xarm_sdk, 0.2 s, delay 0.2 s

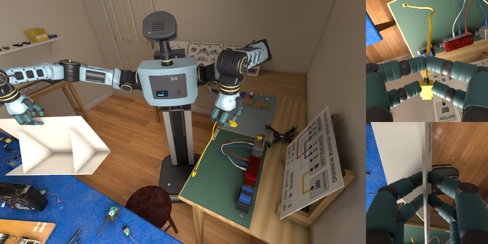R 406 -551 391, -17 0 -99, -99 0 17, 0, tips 18 -6 130, 19 6 130, -19 6 130, -19 -6 130. L 485 242 400, 0 0 -100, -69 73 0, 0, tips 19 5 109, 19 -6 109, -19 -14 108, -19 13 108. Base. Camera 969 132 800, -78 -7 -62, -3 100 -8
right.set_servo_cartesian([406.0, -551.1, 390.6, 170.1, -0.1, -90.2])
right.set_gripper_position(0)
right.move_thumb(18.3, -6.0, 130.1)
right.move_index(18.6, 5.8, 129.9)
right.move_middle(-18.6, 5.7, 130.0)
right.move_ring(-18.6, -6.1, 130.1)
left.set_servo_cartesian([484.9, 241.5, 400.4, 179.8, -0.1, -136.7])
left.set_gripper_position(0)
left.move_thumb(18.6, 4.5, 108.8)
left.move_index(18.6, -6.1, 108.6)
left.move_middle(-18.6, -13.9, 107.8)
left.move_ring(-18.6, 13.2, 107.7)
base.move(0.0, 0.0, 0.0)

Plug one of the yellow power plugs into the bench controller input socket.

right.set_servo_cartesian([404.9, -548.9, 392.3, 170.2, -0.2, -90.2])
right.move_thumb(18.1, 23.0, 110.1)
right.move_index(18.6, -34.3, 93.7)
right.move_middle(-18.6, -34.6, 93.8)
right.move_ring(-18.6, 35.7, 88.2)
left.set_servo_cartesian([484.1, 243.4, 400.3, 180.0, -0.3, -136.7])
left.move_thumb(18.6, -8.6, 96.2)
left.move_index(18.6, 13.5, 89.1)
left.move_middle(-18.6, 6.0, 90.8)
left.move_ring(-18.6, -5.6, 90.8)
base.move(-0.5, 0.6, 0.1)
